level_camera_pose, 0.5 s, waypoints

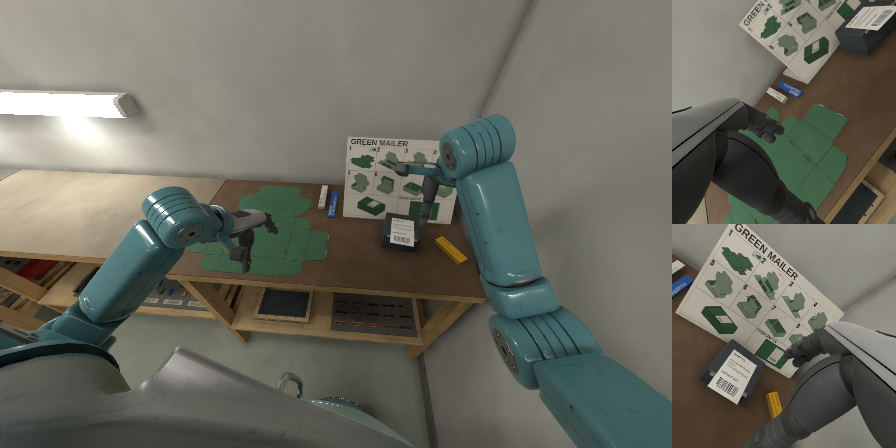R 204 344 384, 0 100 0, 32 0 95, 96, tips 15 -12 123, 21 106 124, 4 106 125. L -179 424 322, 0 100 0, -32 0 -95, 96, tips 15 12 123, 21 -106 124, 4 -106 125. Base. Head 19 47. Camera 642, 0 73 68, 100 0 0
R551586346500600500532500595096t500500500i500500500m500500500 L455606331500600500468500405096t500500500i500500500m500500500 B500500500 E500500

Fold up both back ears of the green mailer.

B537631552
